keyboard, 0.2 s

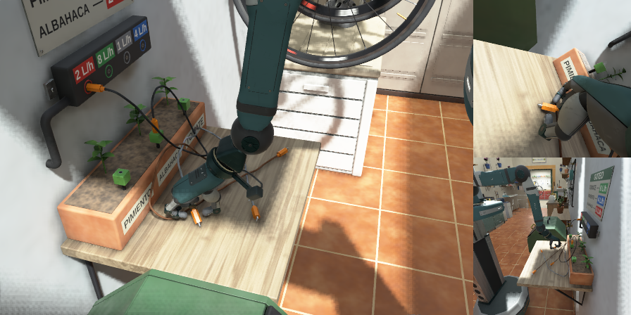R -100 612 663, -4 98 22, -99 0 -16, 17, tips 17 25 107, 17 69 108, 7 44 74. Base. Camera 619, -1 58 82, 100 2 0

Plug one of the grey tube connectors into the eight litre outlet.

> x1 thumb 1 2 0 index 1 -3 1
